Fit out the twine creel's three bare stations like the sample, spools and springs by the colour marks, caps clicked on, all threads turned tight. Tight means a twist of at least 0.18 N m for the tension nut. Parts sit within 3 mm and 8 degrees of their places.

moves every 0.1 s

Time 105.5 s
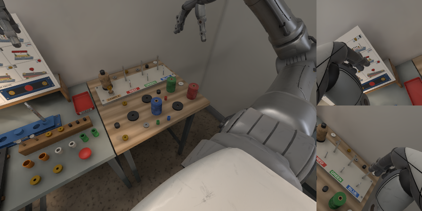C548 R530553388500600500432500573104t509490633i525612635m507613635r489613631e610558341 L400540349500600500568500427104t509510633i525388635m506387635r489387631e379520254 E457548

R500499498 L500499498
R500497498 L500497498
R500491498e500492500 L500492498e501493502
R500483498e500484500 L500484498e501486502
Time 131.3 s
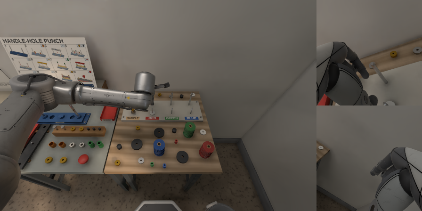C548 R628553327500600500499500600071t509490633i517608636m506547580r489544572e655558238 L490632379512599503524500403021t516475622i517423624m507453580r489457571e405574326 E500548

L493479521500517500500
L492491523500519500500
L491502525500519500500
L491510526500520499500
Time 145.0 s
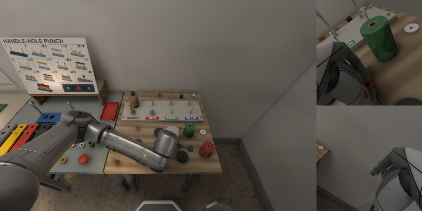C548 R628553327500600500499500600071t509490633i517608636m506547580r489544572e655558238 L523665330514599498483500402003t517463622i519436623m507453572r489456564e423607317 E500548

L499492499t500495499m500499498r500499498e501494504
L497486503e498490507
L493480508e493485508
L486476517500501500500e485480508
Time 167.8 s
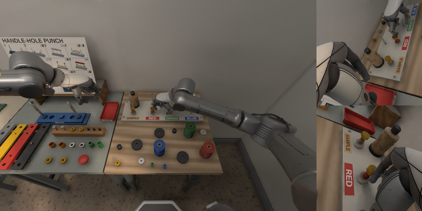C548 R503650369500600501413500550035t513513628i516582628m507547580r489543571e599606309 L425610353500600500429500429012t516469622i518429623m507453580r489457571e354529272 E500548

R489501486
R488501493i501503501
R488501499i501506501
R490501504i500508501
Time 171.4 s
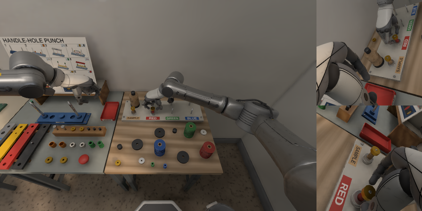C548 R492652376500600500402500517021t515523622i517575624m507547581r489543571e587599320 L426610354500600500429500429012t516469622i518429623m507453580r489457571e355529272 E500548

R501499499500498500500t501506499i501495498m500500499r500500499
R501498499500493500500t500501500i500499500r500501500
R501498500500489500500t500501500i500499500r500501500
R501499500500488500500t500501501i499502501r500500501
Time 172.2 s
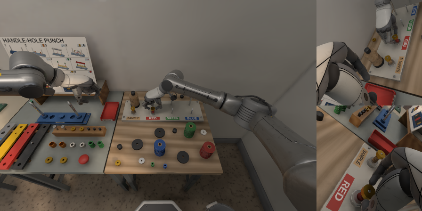C548 R492651376500600500400500501017t516527622i517574624m507547580r489543571e584596322 L426610354500600500429500429012t516469622i518429623m507453580r489457571e355529272 E500548

R501499499t501504500i501497500
Rt501507500i501493500
Rt502510500
Rt500505499i500495498m500500499r500500499
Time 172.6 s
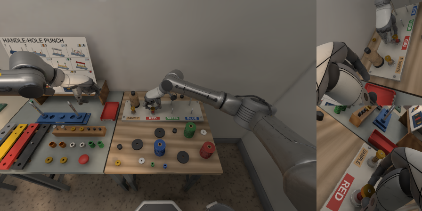C548 R492651376500600500400500501010t517532623i518570624m507547580r489543571e584596322 L426610354500600500429500429012t516469622i518429623m507453580r489457571e355529272 E500548

Rt501513495i502488494m500500497r500500497
Rt502520491i504480489m500500496
Rt502522491i504479489r500500497
Rt502523491i504479489m500500497r500500497
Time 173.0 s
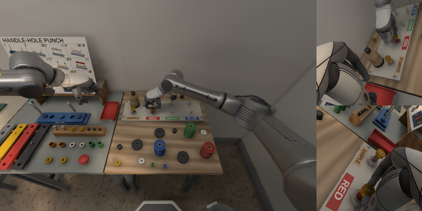C548 R492652376500600500400500501008t517533621i518567622m507547576r489543568e584596322 L426611353500600500429500429012t516469622i518429623m507453580r489457571e355529272 E500548

R500498497500504500500t502524491i504478489m500500497r500500497
R501498497500512500500t502524491m500500497r500500497
R501498496500518500500t502524491m500500497r500501497
R500498495500520500500t502524491i501477488m500500497r500501497
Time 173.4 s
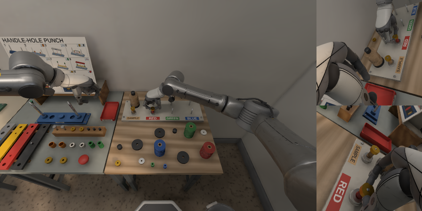C548 R492651376500600500402500519007t517534621i522568623m507547573r489544564e586598320 L426610353500600500429500429012t516469622i518429623m507453580r489457571e355529271 E500548

R500498495500520500500t502524491m500500497r500501497
R500498496500521500500t502524491m500500497r500501498
R500498496501516501500t503524490m500501497r500501498
R499498496501508501500t503524490i504478488r500501499
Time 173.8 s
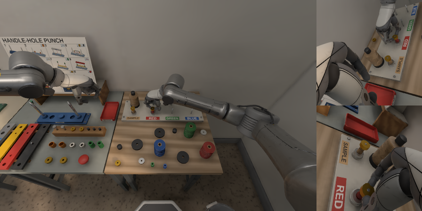C548 R493651376500600500409500542007t517534622i519568623m507548569r489545561e588603317 L425610353500600500429500429012t516469622i518429623m507453580r489457571e355529271 E500548

Rt503524490r500502499
R499498497500501500500t502524490m500501499
Rt503524490
Rt503524490
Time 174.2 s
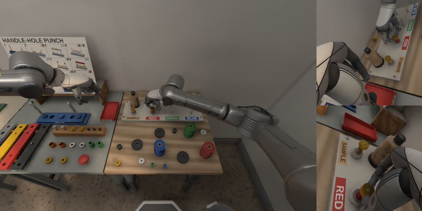C548 R492651376500600500410500543008t517534622i518567623m507549568r489547560e588603316 L425610353500600500429500429012t516469622i518429623m507453580r489457571e354529271 E500548

R499498496500504500500t503524490
R499498496500512500500t502524490
R499498496500518500500t502524490
R499498496501520500500t502524490
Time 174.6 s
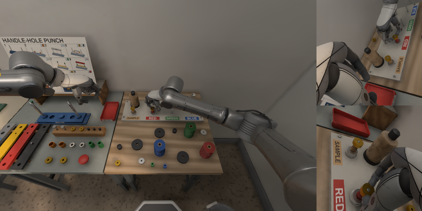C548 R493652376500600500419500559008t517534622i518567623m507549568r489547560e588607314 L425610353500600500429500429012t516469622i518429623m507453580r489457571e354529271 E500548

R498498497501516500500t502524490
R498498497t502524490
Rt502524490
Rt502524490
R498498497500500500500t502524490
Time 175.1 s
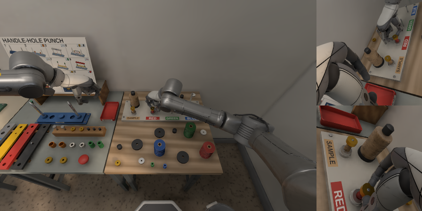C548 R493652376500600500426500567008t517534621i518567623m507549568r489547560e586610312 L425610354500600500429500429012t516469622i518429623m507453580r489457571e354529272 E500548

Rt501512496i502488495
Rt500499500i500499500
Ri500501500
hold
Rt500501500
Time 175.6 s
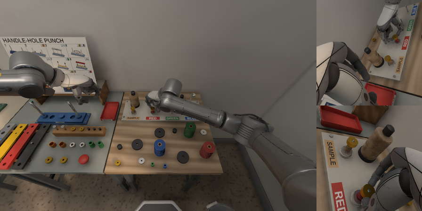C548 R492651376500600500426500567012t516531622i518569623m507549568r489547560e586610313 L425610354500600500429500429012t516469622i518429623m507453580r489457571e355529272 E500548

Rt500500499i500500499
Rt500497499i500504499m500500501
Rt499495500i499506500m500499506r500498505
Rt499495500
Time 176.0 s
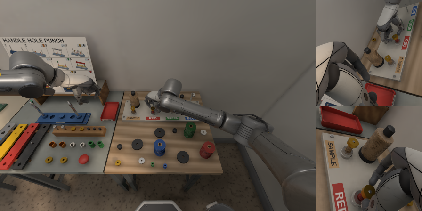C548 R492651376500600500425500567018t516527622i517574623m507548571r489546563e586610313 L425610354500600500429500429012t516469622i518429623m507453580r489457571e355529272 E500548

Rt500498501m500500506r500499506
R501499499500496500500m500500506r500499506
R501499499500489500500m500499506r500499505
R501499500500483500500r500499504
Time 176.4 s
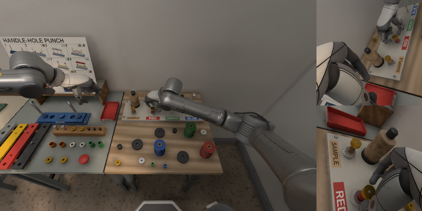C548 R492651376500600500421500562020t516526622i517576623m507547578r489544569e587609314 L426610354500600500429500429012t516469622i518429623m507453580r489457571e355529272 E500548

R501499499500481500500r500499502
R501498499500480500500m500500501
R501499499500480501500
R501498500500481501500
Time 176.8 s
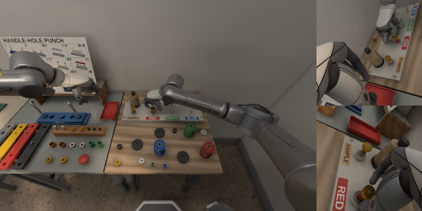C548 R492651376500600501407500537019t516526622i517576623m507547580r489543571e588602318 L426610354500600500429500429012t516469622i518429623m507453580r489457571e355529272 E500548

R501499499499481500500e496481512
R501498499500485500500
R501499499500492500500
hold
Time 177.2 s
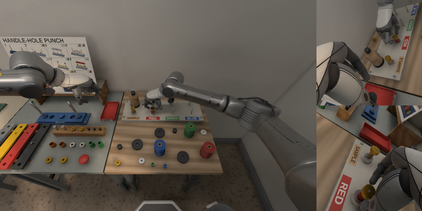C548 R492652376500600501402500517019t516526622i517576623m507547580r489543571e588597321 L426611354500600500429500429012t516469622i518429623m507453580r489457571e355529272 E500548

hold
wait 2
R500498499t500504500i500497501
R500498499499500501500t501505500i501496501
R500498499t501505500i501495500
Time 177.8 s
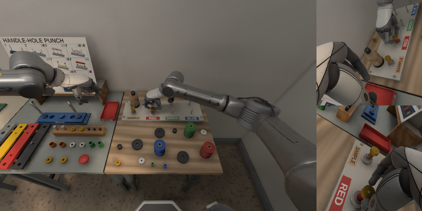C548 R492651376500600500402500517015t516529622i517574624m507547580r489543571e587596321 L425610354500600500429500429012t516469622i518429623m507453580r489457571e355529272 E500548

Rt501505500i501494500
Rt500500499i500495500
Ri500495500
Rt500501500i500499500
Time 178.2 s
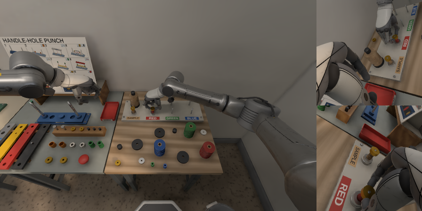C548 R492651376499600499402500517012t516529622i518568624m507547580r489543571e587596321 L425610354500600500429500429012t516469622i518429623m507453580r489457571e355529272 E500548

Rt501512498i502491496m500500499r500500499
Rt502522494i503482491m500500496r500500497
R501499499500501500500t503528489i505476486
R501499499500508500500t503526489m500500496r500500497
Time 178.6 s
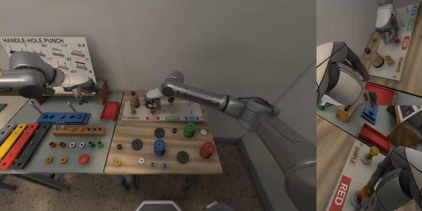C548 R492651376500600499402500519008t517533622i518566623m507547576r489543569e587597321 L425610354500600500429500429012t516469622i518429623m507453580r489457571e355529272 E500548

R500499499500515500500t503527489i505476486m500500497r500500497
R501498499501519500500t503526490m500500497r500500497
R501498498501520500500t503527490m500500497r500500497
R501498498500521500500t503527490m500500497r500501497
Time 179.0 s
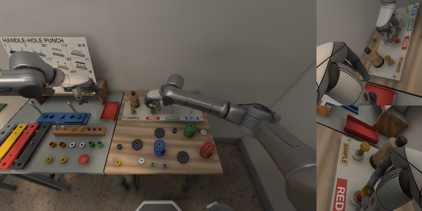C548 R492651376500600500410500544008t517533622i519566623m507547572r489543565e589601318 L425610354500600500429500429012t516469622i518429623m507453580r489457571e355529272 E500548

R500498498500519500500t503526489m500500497r500501497
R500499498501513500500t503527489m500500497r500501497
Rt503526489m500501497
Rt503526489r500501498
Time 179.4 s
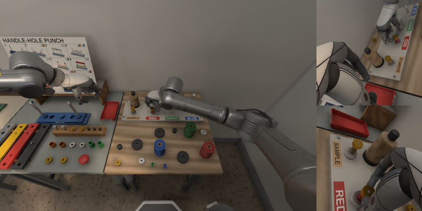C548 R492651376499600500418499557008t517533622i519566623m507548568r489545561e588606315 L425610354500600500429500429012t516469622i518429623m507453580r489457571e355529272 E500548

Rt503526489m500501499
R500498498500501500500t503526489r500502499
R500498498500508500500t503526489
R500498498500515500500t503526490
R500498498500519500500t503526490
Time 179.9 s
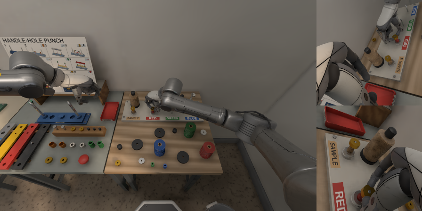C548 R492651376500600500424500565008t517533622i519566623m507548568r489547560e587608314 L425610354500600500429500429012t516469622i518429623m507453580r489457571e355529272 E500548

R500498498500519500500t503526490
R500498498500513500500t503526489
Rt503526489
Rt503527489
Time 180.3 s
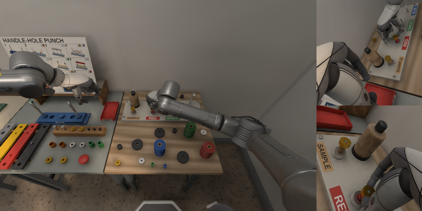C548 R492651376499600500437500578008t517533622i519566623m507548568r489547560e585612312 L425610354500600500429500429012t516469622i518429623m507453580r489457571e355529272 E500548

Rt503527489
R500498498500502500500t503526489
R500498498500509500500t503526489
R500498498500516500500t503526489
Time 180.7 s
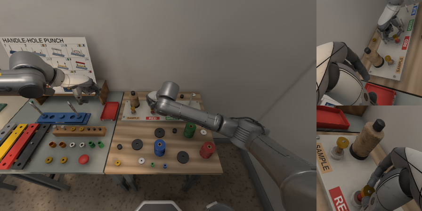C548 R492651376499600500441500581008t517533622i519566623m507548568r489547560e584613311 L425610354500600500429500429012t516469622i518429623m507453580r489457571e355529272 E500548

R500498498500520500500t503526489i504477487
R500498498501519500500t503526489
R500498498501513500500t503526489
Rt503526489
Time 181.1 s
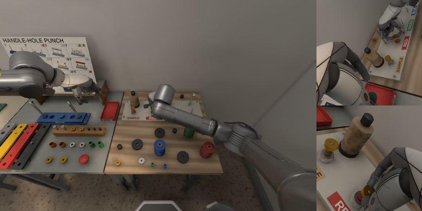C548 R492651375499600500462499593008t517533622i519566623m507548568r489547560e579618309 L425610354500600500429500429012t516469622i518429623m507453580r489457571e355529272 E500548

Rt503526489
R500498499500500499500t503526489
Rt503526489
R500498499500502500500t503526489
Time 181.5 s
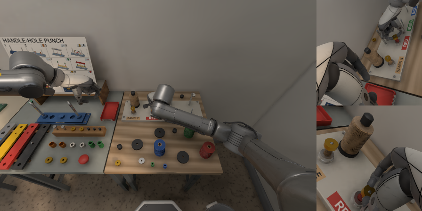C548 R492651376500600500462500593008t517533622i519566623m507548568r489547560e578618309 L425610354500600500429500429012t516469622i518429623m507453580r489457571e355529272 E500548

R500498499500508500500t503526489
R500498498500514500500t503526489
R500498498500512500500t503526489
Rt503526489
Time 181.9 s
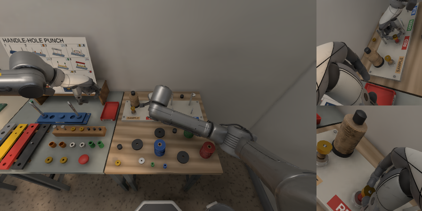C548 R492651375499600500476500597008t517533622i519566623m507548568r489547560e575620308 L425611354500600500429500429012t516469622i518429623m507453580r489457571e355529272 E500548

Rt503526489
Rt503526489
Rt502520493i502482491
Rt501507498i501493497
Rt500499500i501500500
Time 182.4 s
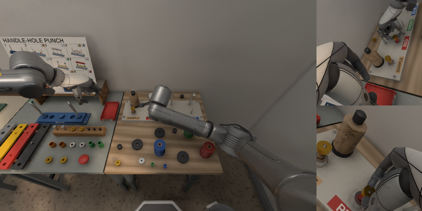C548 R492651375499600500476500597009t517532622i518567623m507548568r489547560e575620308 L426610354500600500429500429012t516469622i518429623m507453580r489457571e355529272 E500548

Ri501500500
R501499499i501500500
Rt500500499i500500499
Rt500498499i500502499
Rt499494500i499507499m500499503r500499503
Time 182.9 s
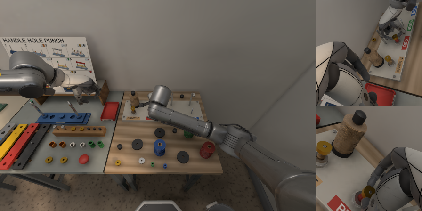C548 R492651375499600500476500597012t516530622i519569624m507548568r489547560e575620308 L426610354500600500429500429012t516469622i518429623m507453580r489457571e355529272 E500548

Rt499493500i498508499m500499507r500499506
Rt499497500i498505500m500498508r500499506
R501499499500499500500i499501501m500500507r500499506
R501499499500492500500m500500505r500498505e507493504
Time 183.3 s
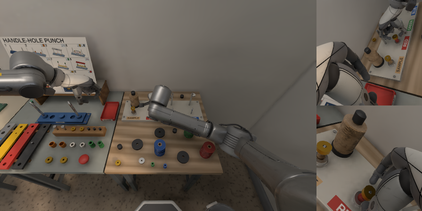C548 R492651376499600500476500597021t515525622i517576623m507546575r489545566e575620308 L426610354500600500429500429012t516469622i518429623m507453580r489457571e355529272 E500548

R501499499500485500500t500501500r500498504
R502499500501481500500m500500502
R501499500500480500500
R501498500500479500500
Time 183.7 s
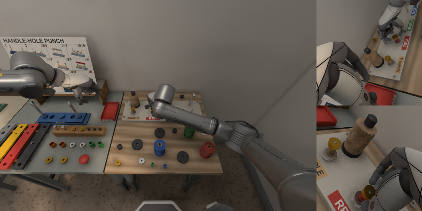C548 R492652376500600500456500590019t516526622i517575624m507547580r489543571e581616310 L426611354500600500429500429012t516469622i518429623m507453580r489457571e355529272 E500548

R501498499500479501500
R501498499500480501500
R502499500500480501500
R501499500500480501500
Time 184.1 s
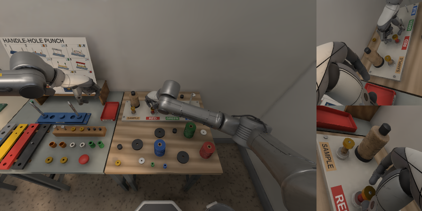C548 R492651376500600500430500571019t516526622i517575624m507547580r489543571e586610313 L426611354500600500429500429012t516469622i518429623m507453580r489457571e355529272 E500548

R501499500500480501500
R501498499500480500500
R501498500500479500500
R501499499499479500500
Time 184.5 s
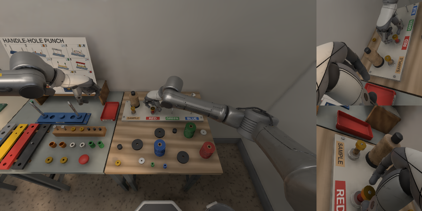C548 R492651376500600500412500548019t516526622i517575624m507547580r489543571e588603317 L425611354500600500429500429012t516469622i518429623m507453580r489457571e355529272 E500548

R501499499499480501500
R501498500500480501500
R501498500500481501500
R501498499500488500500
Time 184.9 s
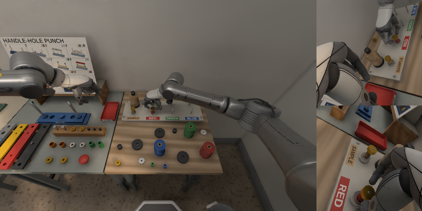C548 R492651376500600500403500524019t516526622i517575624m507547580r489543571e588597321 L425611354500600500429500429012t516469622i518429623m507453580r489457571e355529272 E500548

hold
hold
hold
hold
R501500500500493500500t500501501i500498500
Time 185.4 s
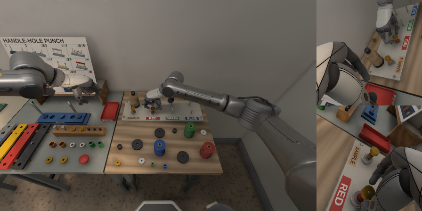C548 R492651376500600500402500518019t516526622i517575624m507547580r489543571e587596321 L426611354500600500429500429012t516469622i518429623m507453580r489457571e355529272 E500548

R501500500500486500500t501504501i501495500
R501499499500489500500i501495500
Rt501505500i501495500
Rt501505500i500495500
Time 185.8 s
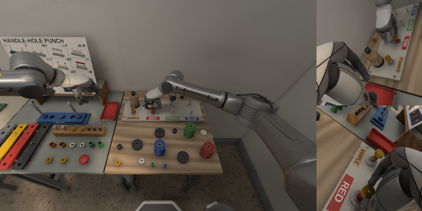C548 R492652376500600500400500505013t516529623i518570624m507547580r489543571e586594323 L426611354500600500429500429012t516469622i518429623m507453580r489457571e355529272 E500548

Rt500501500i500495500
Rt500505498i500495498
Rt501515495i502486493m500500497r500501498
Rt502525490i504478487r500500497
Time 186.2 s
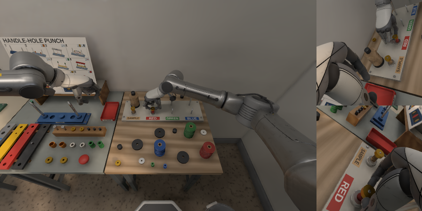C548 R492652376500600500400500505010t516531622i518568624m507547579r489543571e586594323 L426611354500600500429500429012t516469622i518429623m507453580r489457571e355529272 E500548

R501498499500501500500t503526489i505476486m500500496r500500497
R501498498500507500500t502526490i502476486m500500497r500500497
R501498498500515500500t502524491i496480489m500500497r500500497
R501498500500520500500t503525491i501479489m500500497r500500497
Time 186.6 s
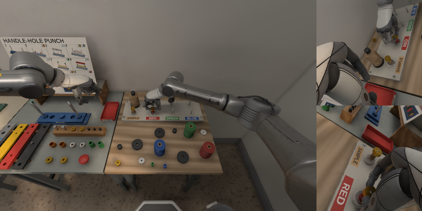C548 R492652375500600499401500514007t517533622i522565622m507547575r489544566e587595322 L425611354500600500429500429012t516469622i518429623m507453580r489457571e355529272 E500548

R501498502500521500500t503525490i502478488m500500497r500501497
R501498503501521500500t503524490i501478488m500500497r500501497
R503498504501520501500t503525490i504479488m500500497r500501497
R503498504501513501500t503525490m500500497r500501497e502506496
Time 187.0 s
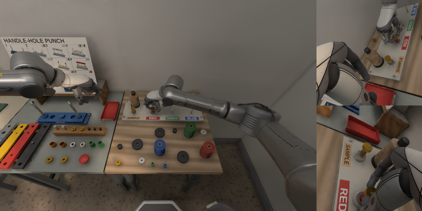C548 R492652375500600499409500541006t517533622i519565622m507547571r489545563e589601319 L426611354500600500429500429012t516469622i518429623m507453580r489457571e355529273 E500548

R503498504501506500500t503525490m500501498
Rt503525490i504480489m500501498r500501499
Rt503525490m500501499r500501499
Rt502519493i503484492
Rt501507498i501494498
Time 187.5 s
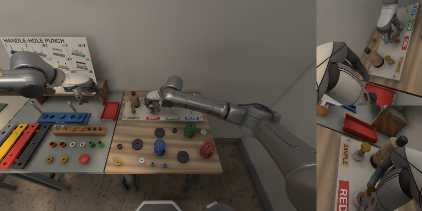C548 R492652375500600500411500545007t517533622i519565622m507548568r489546560e589601318 L426611354500600500429500429012t516469622i518429623m507453580r489457571e355529273 E500548

Rt500499500i500499500m500499501r500499501
Ri500501500
hold
Rt500501500i500500499
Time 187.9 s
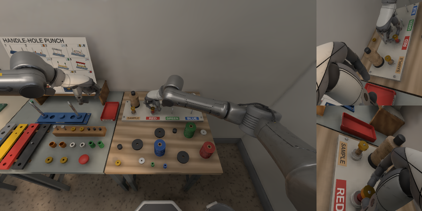C548 R492651376500600500411500546011t516530622i519568623m507547569r489545561e589601318 L426611354500600500429500429012t516469622i518429623m507453580r489457571e355529273 E500548

Rt500499500i500501499
Rt499494499i499507499m500500503r500499503
Rt499493500i498508500m500500507r500499506
Rt499495500r500498507
